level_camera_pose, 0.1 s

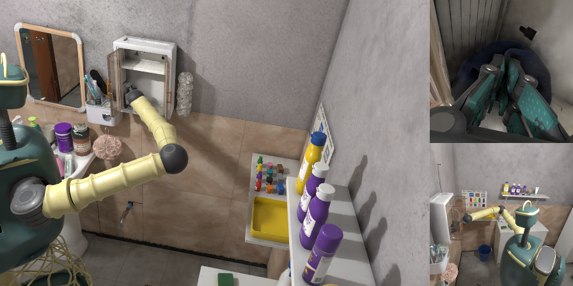R -355 856 1651, -25 46 85, 96 0 28, 6. Base. Camera 2110, 6 55 83, 99 -11 0
R411714663475546585596500528006 B500500500

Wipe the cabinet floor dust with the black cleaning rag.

R418714661488546588599500513004
